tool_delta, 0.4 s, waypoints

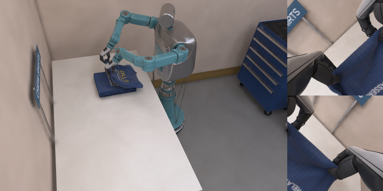R -277 1248 1687, 6 100 3, -94 7 -32, 5, tips 21 36 124, 22 57 126, 5 55 125. L -221 1247 1522, 7 100 2, 95 -7 32, 3, tips 11 -31 125, 17 -49 125, 4 -50 126. Base. Camera 2258, 3 70 72, 100 -4 0

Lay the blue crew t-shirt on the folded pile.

R496572560508500498496t496518494i498486495m500495498 L504431561491500497497t506476492i503513495m501508496 B500500500
